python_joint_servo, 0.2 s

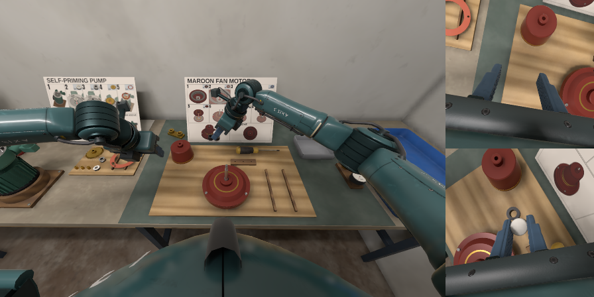R joints 73 16 -71 73 -101 71 -19, 572 24 958, 17 46 -87, 94 -33 0, 22. L joints 106 61 -111 129 -115 70 73, 446 225 986, 47 -1 -88, -2 -100 0, 56. Torso joints 406. Base. Head 0 45. Camera 111 0 1337, 71 0 -70, 0 -100 0
right.servo_j([1.280, 0.283, -1.235, 1.277, -1.756, 1.232, -0.329])
right.gripper.move(0.022)
left.servo_j([1.856, 1.058, -1.935, 2.254, -2.007, 1.222, 1.276])
left.gripper.move(0.056)
torso.move(0.406)
base.move(0.000, 0.000, 0.000)
head.move(0.001, 0.779)

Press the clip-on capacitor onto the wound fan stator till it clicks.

right.servo_j([1.272, 0.386, -1.192, 1.500, -1.761, 1.303, -0.218])
right.gripper.move(0.011)
left.servo_j([1.857, 1.057, -1.934, 2.254, -2.007, 1.223, 1.277])
